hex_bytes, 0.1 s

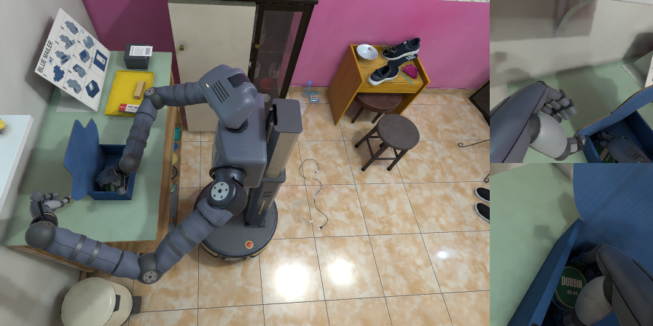R -463 1165 484, -3 100 0, -100 -3 -3, 72, tips 15 7 124, 21 95 127, 4 94 126, -12 92 121, -27 92 108. L -540 947 350, 21 69 70, 98 -17 -13, 31, tips 15 -24 124, 21 -70 125, 4 -70 125, -12 -71 122, -27 -72 109. Base. Camera 1184, 7 88 47, 100 -8 0

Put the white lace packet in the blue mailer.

8018017EE8008008003CC7FE7F38008007F27FF7FF7F380180080F80080080F7F9800800800800800800AC6800800800800800800800800800800800800800800800800800800
